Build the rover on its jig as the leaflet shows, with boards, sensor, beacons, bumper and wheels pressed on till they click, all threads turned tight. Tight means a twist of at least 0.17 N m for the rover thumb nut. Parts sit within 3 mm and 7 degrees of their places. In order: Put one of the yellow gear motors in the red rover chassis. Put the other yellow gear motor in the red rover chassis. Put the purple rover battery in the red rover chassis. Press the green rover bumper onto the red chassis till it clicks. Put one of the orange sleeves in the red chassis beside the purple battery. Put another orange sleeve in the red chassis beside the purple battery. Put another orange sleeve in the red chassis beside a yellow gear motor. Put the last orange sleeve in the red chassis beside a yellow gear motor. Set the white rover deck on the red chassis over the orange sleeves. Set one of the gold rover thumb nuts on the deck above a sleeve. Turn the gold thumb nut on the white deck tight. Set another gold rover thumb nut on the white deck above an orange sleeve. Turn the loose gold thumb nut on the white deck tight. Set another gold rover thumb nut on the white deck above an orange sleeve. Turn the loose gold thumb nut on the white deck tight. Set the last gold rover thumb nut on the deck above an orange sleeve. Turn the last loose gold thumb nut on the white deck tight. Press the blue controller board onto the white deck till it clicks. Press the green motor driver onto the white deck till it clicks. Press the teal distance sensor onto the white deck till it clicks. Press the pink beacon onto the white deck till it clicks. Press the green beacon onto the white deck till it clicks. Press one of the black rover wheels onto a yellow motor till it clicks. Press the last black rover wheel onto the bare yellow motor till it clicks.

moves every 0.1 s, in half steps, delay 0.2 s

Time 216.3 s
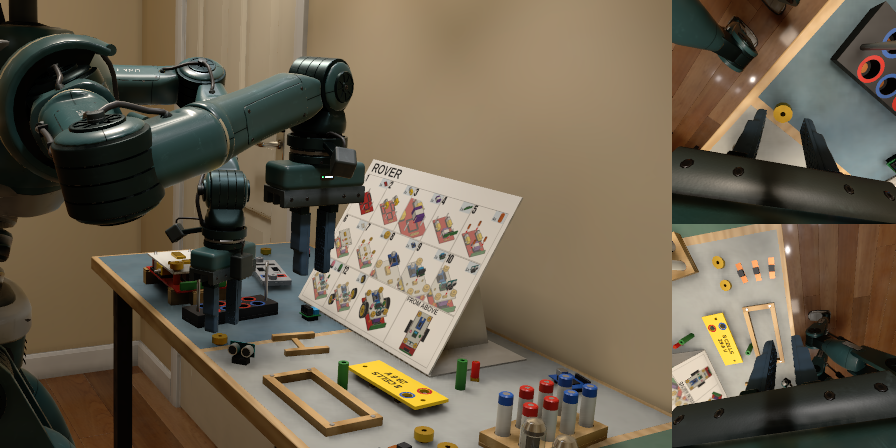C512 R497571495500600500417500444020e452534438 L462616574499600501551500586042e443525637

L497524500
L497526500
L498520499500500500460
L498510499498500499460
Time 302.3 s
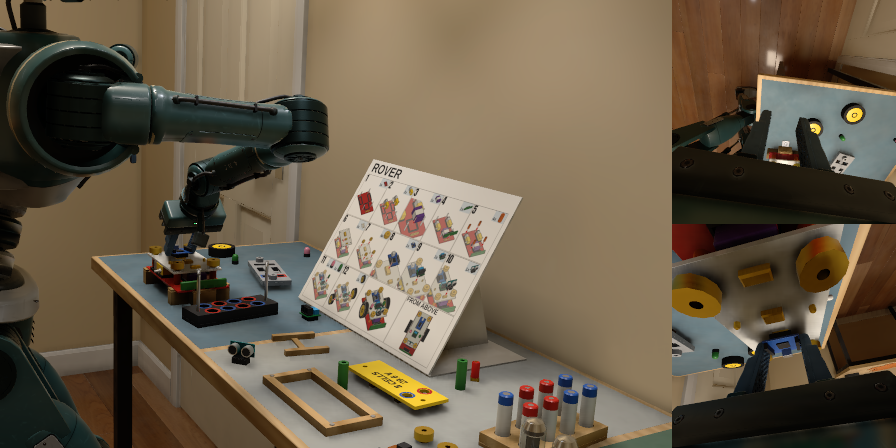C512 R431606655467577555414499450037e490536568 L392572708500600500592500539031e317514698

hold
R501508498
R503508497
R504508495
R503510493
R505510491
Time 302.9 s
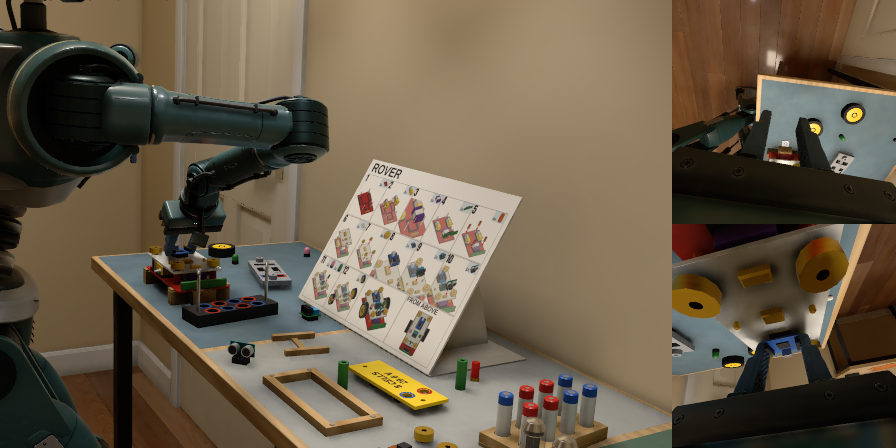C512 R431606655467576556414500450037e490536567 L392572708500600500592500539031e317514698

hold
R500508497
hold
R500510497
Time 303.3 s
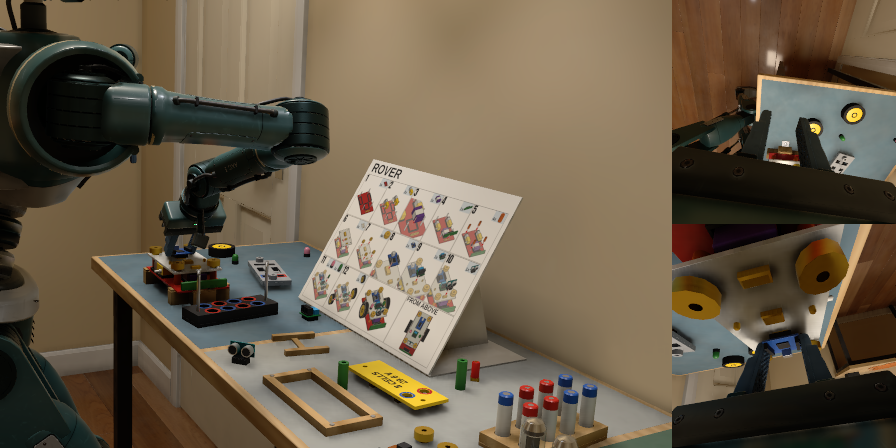C512 R431606654467576556413500450037e490536567 L392572708500600500592500539031e317514698

hold
R501508498
R500508497
R497508495
R495510496
R497508497
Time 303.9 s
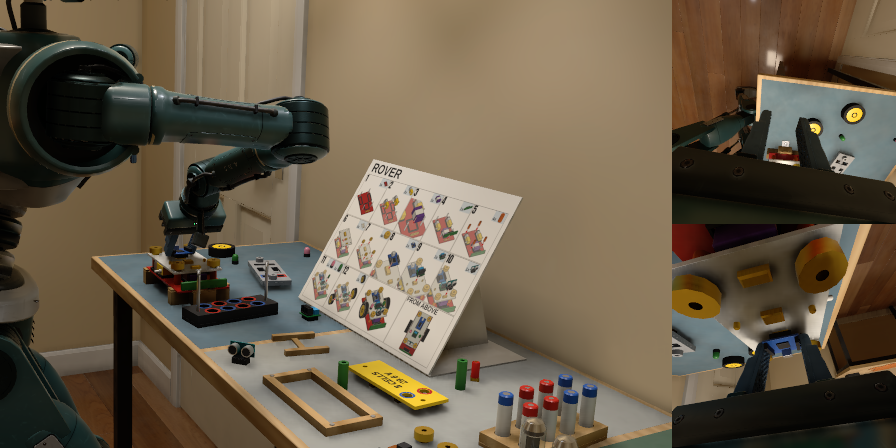C512 R431606654467576556413500450037e490536567 L392572708500600500592500539031e317514698

R496508499496500499500
R493508499
hold
R495508503
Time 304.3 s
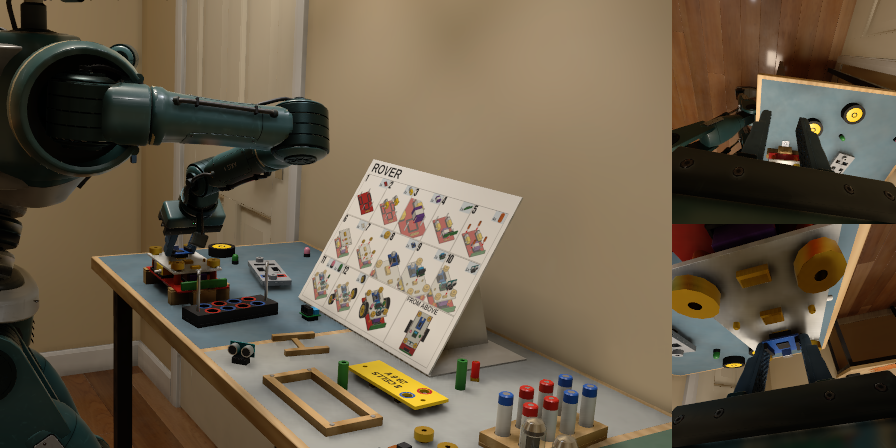C512 R431606654468577556413500450037e490536567 L392572708500600500592500539031e317514698

hold
R499508504
R499508504
R502508507
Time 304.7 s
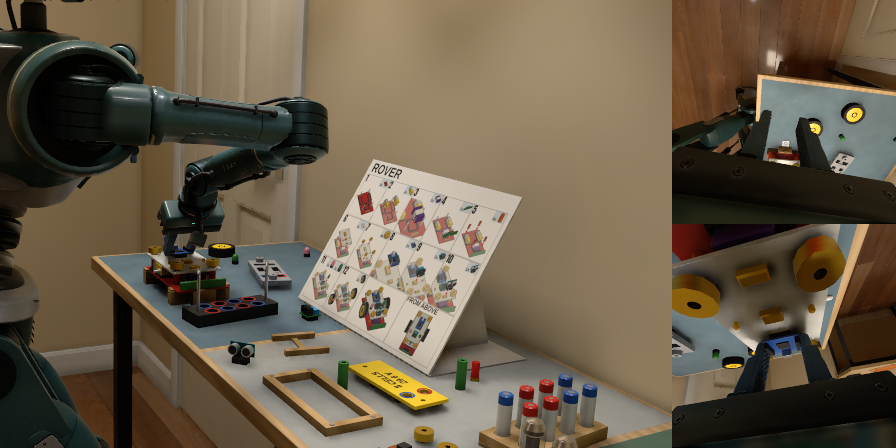C512 R430606654468577555413500450037e490536568 L392572707500600500592500539031e317514698

R504508508
R507508508
R507506508
R508506506
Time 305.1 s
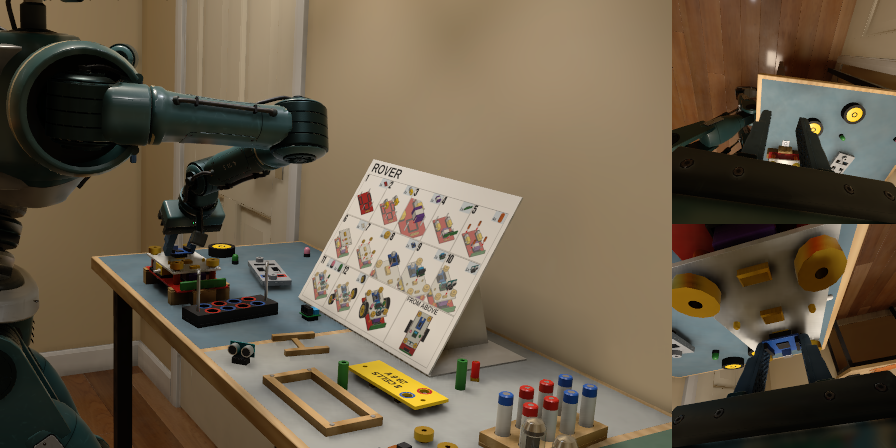C512 R430606655468577555413499450037e490536568 L392572707500600500592500539031e317514698

R506506502
R504508501
R504508498
R503508497
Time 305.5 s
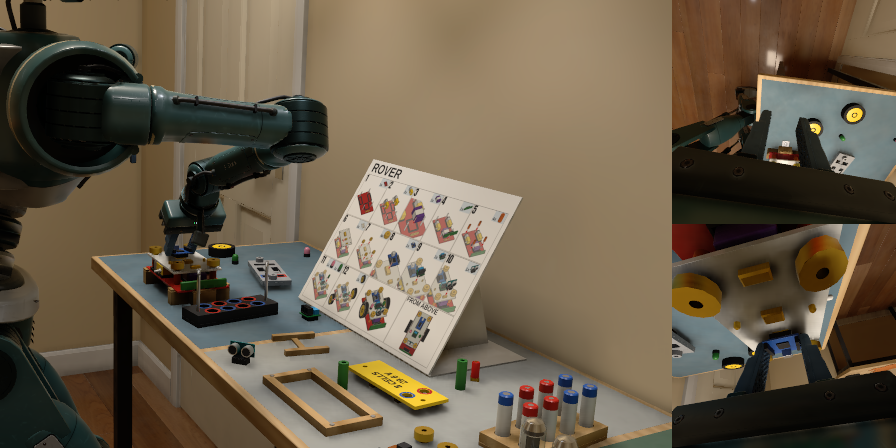C512 R431606655467577555413499450037e490536568 L392572708500600500592500539031e317514698

hold
hold
R503508500
R503510500497498497500
hold
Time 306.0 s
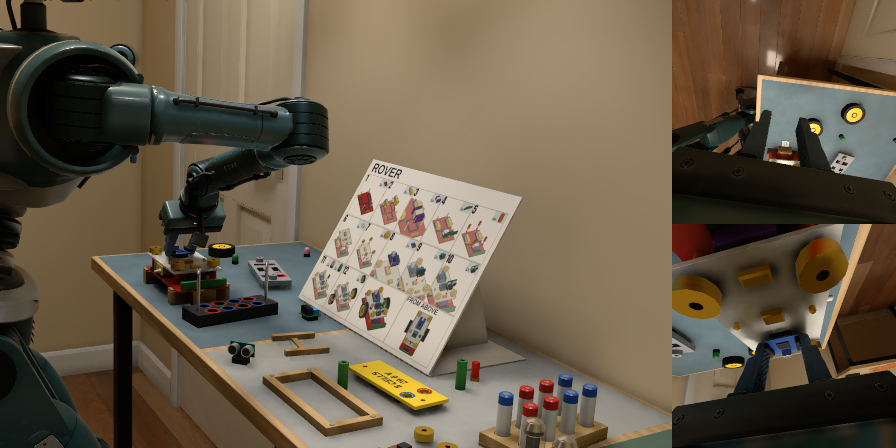C512 R431606655467577555413499450037e490536567 L392572708500600500592500539031e317514698

hold
R504508498
hold
R505508497
R507508495
R507510495
R508510493
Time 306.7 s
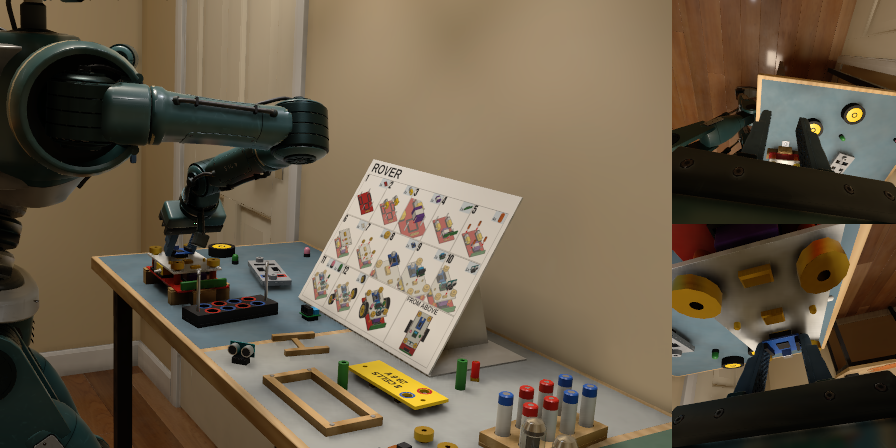C512 R431606655467577555414499449037e490536567 L392572708500600500592500539031e317514698

R508510491
R509510489
hold
R506510489
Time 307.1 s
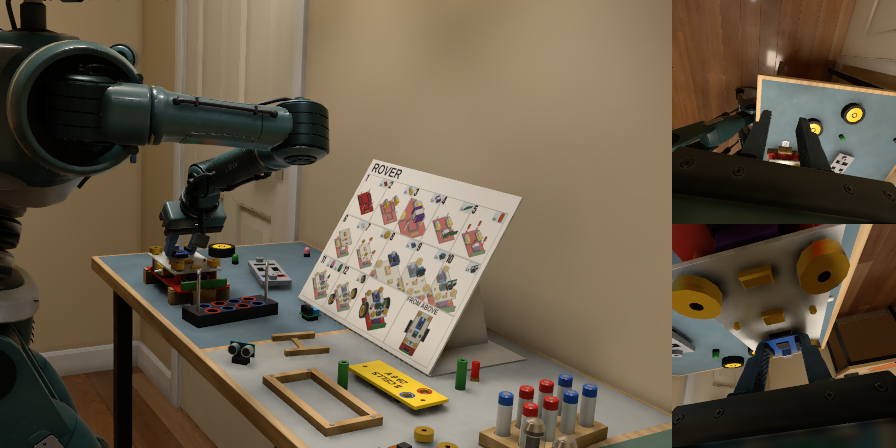C512 R431606654467576556414500449037e490537567 L392572708500600500592500539031e317514698

R501500498500500500500
hold
hold
hold
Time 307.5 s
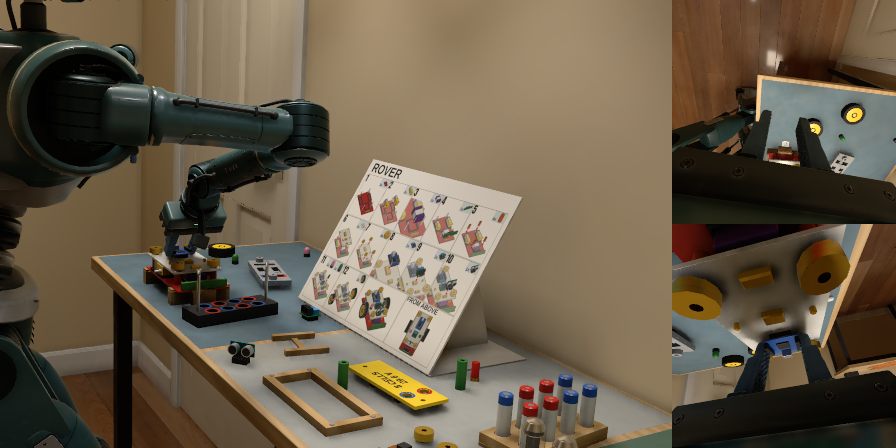C512 R431606654466575557414499449037e490537566 L392572708500600500592500539031e317514698

R501502498
R501502498497500497500
R500504500493502497500
R500508500491502495500
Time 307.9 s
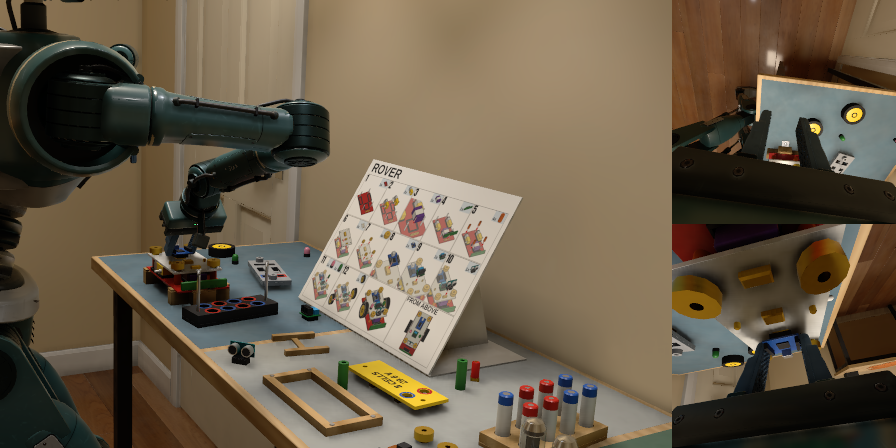C512 R431606654467576556414500449037e490537566 L392572708500600500592500539031e317514698

R499514502
R500516503
hold
R499516502
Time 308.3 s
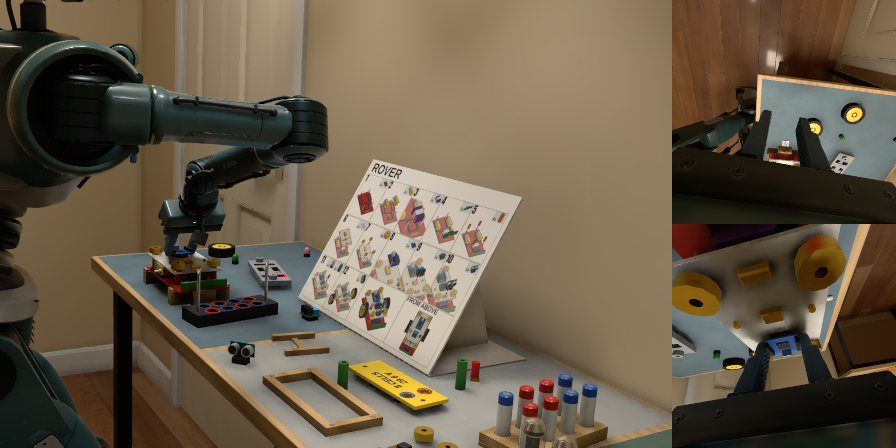C512 R431606654468578554413500450037e490536568 L392572707500600500592500539031e317514698

hold
hold
R497522503
R498528506
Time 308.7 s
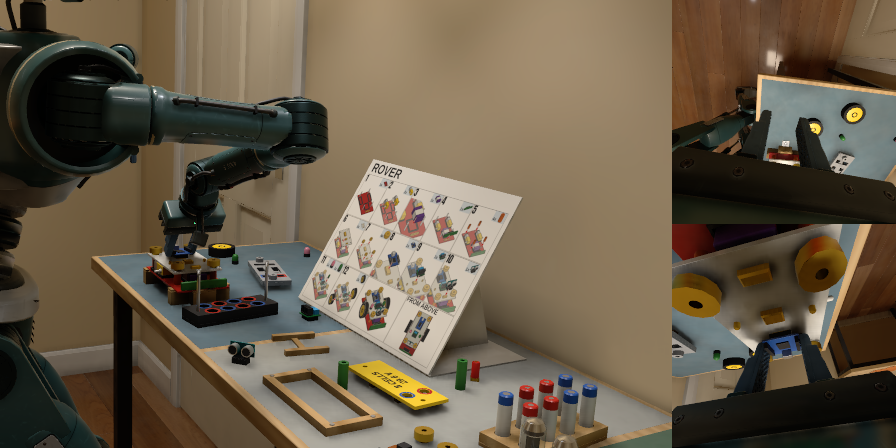C512 R431606654468578554413500450037e490536568 L392572707500600500592500539031e317514698

R498532506
R498534506
R497536507
R498534506
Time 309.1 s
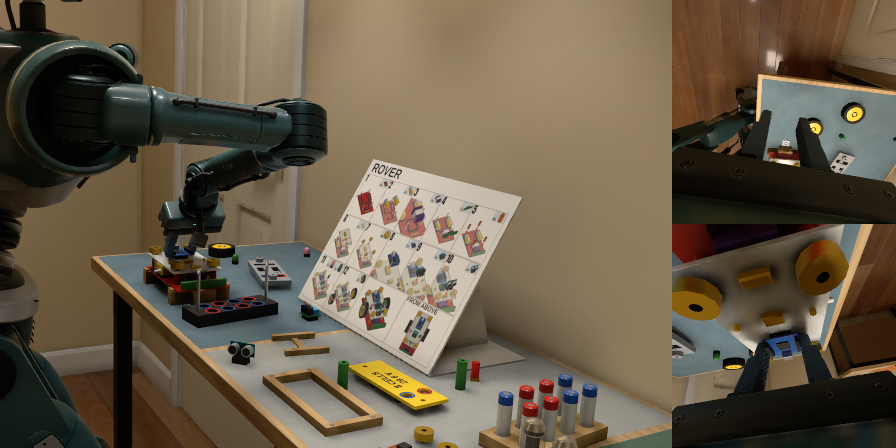C512 R431606655468577555413500450037e489537568 L392572707500600500592499539031e317514698

R499520502
R501508498
R501502498e497484510
R501498498e497482510
Re498490506
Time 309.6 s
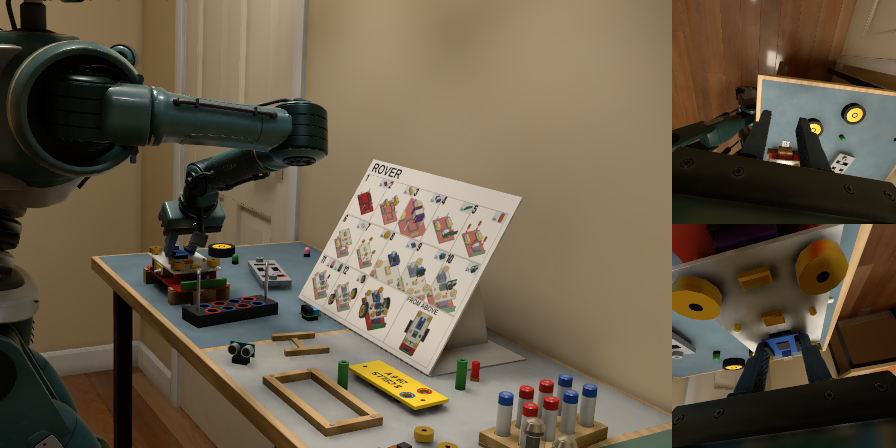C512 R431606655468578554413500450037e490537568 L392572708500600500592500539031e317514698

hold
hold
hold
hold
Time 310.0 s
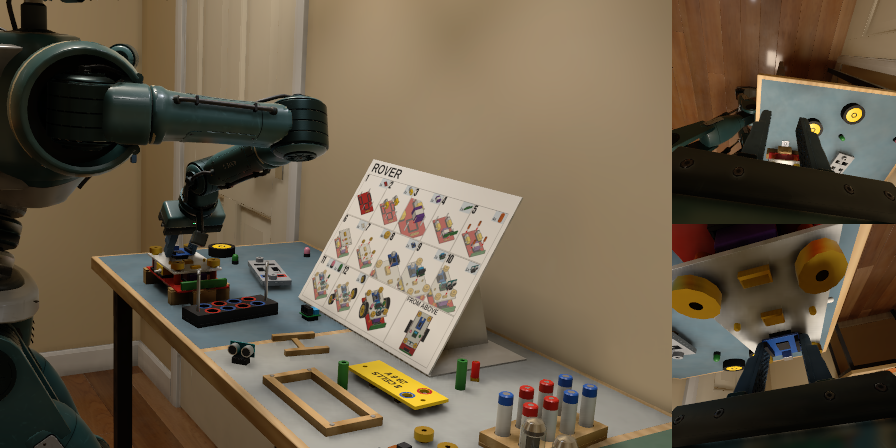C512 R431606654469578554413500450037e489535568 L392572708500600500592500539031e317514698

R500500500498500499510
R500500500498500499508
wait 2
R501500498
R500484500
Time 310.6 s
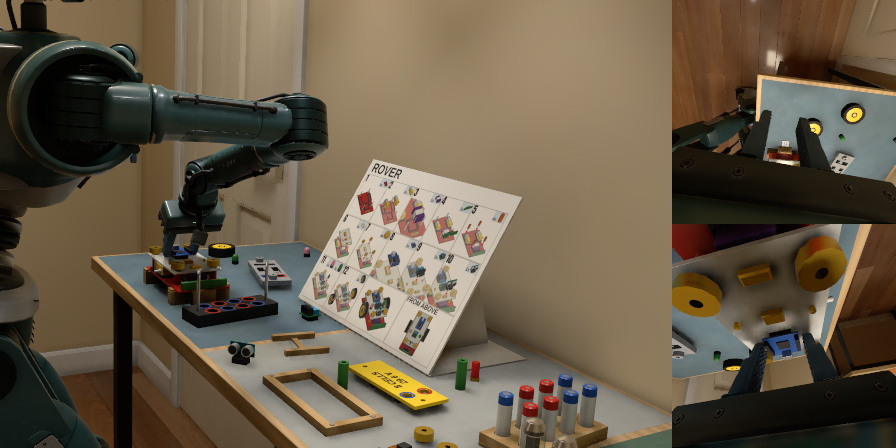C512 R431606654469579553413500450045e489535569 L392572708500600500592500539031e317514698

R500468500
R500462500
R500466500
R500480500
